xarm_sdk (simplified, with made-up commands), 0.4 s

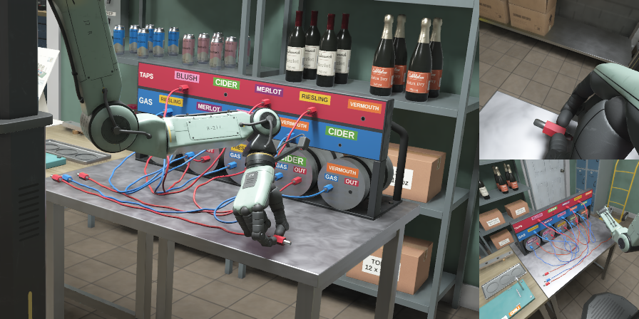R 351 -340 21, 13 -39 -91, -99 0 -14, 3, tips 22 39 128, 24 69 130, 8 53 77, -13 50 68. Base. Camera -860 -985 558, 82 51 -25, 54 -84 7
arm.set_servo_cartesian([351.1, -340.1, 21.0, -171.3, -23.1, -93.2])
arm.set_gripper_position(21)
arm.move_thumb(22.4, 39.4, 128.0)
arm.move_index(24.3, 69.4, 130.3)
arm.move_middle(8.1, 53.2, 76.5)
arm.move_ring(-13.4, 50.3, 68.1)
base.move(0.0, 0.0, 0.0)

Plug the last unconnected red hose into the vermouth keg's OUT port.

arm.set_servo_cartesian([361.5, -338.5, 49.5, -166.5, -23.7, -94.6])
arm.set_gripper_position(1)
arm.move_thumb(23.3, 45.3, 125.7)
arm.move_index(25.4, 63.7, 127.6)
arm.move_middle(8.1, 53.4, 75.6)
arm.move_ring(-13.4, 51.9, 67.8)
base.move(0.1, 0.0, 0.0)
